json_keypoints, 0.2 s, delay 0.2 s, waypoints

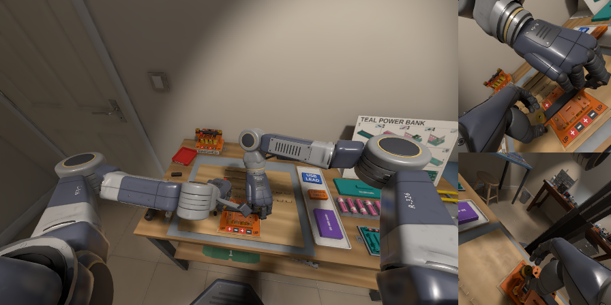R 377 -62 964, 0 0 -100, -96 -28 0, 29, tips 15 25 124, 24 69 125, 6 69 125, -10 40 66, -21 39 59. L 375 64 964, -1 -1 -100, -98 17 0, 29, tips 15 -25 125, 24 -69 125, 7 -69 125, -10 -40 66, -22 -39 60. Base. Camera 116 11 1461, 72 9 -69, 13 -99 0
{"right": {"points": [376.9, -61.5, 1084.4, 400.6, -55.1, 964.4, 354.0, -68.9, 964.3], "thumb": [14.7, 25.1, 124.4], "index": [23.7, 68.8, 125.1], "middle": [6.1, 68.7, 124.8], "ring": [-10.3, 40.3, 65.7], "little": [-21.2, 38.9, 59.4]}, "left": {"points": [375.6, 65.3, 1083.6, 350.8, 68.3, 963.7, 399.1, 59.7, 963.5], "thumb": [15.3, -24.6, 124.6], "index": [24.1, -68.5, 124.9], "middle": [6.6, -68.6, 125.1], "ring": [-9.8, -40.0, 65.7], "little": [-21.7, -39.3, 59.6]}, "base": [0.0, 0.0, 0.000]}

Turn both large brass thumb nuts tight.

{"right": {"points": [377.5, -62.2, 1073.3, 396.6, -47.6, 953.3, 358.7, -77.1, 953.3], "thumb": [14.9, 25.9, 124.4], "index": [23.7, 68.5, 125.1], "middle": [6.1, 68.3, 124.8], "ring": [-10.0, 40.1, 65.5], "little": [-21.3, 39.4, 59.0]}, "left": {"points": [375.0, 64.0, 1071.8, 351.4, 58.9, 951.8, 398.8, 68.9, 951.8], "thumb": [16.1, -25.5, 124.6], "index": [24.0, -68.2, 124.9], "middle": [6.5, -68.0, 125.0], "ring": [-9.9, -40.0, 65.5], "little": [-21.3, -39.3, 58.9]}, "base": [0.3, 0.0, 0.000]}
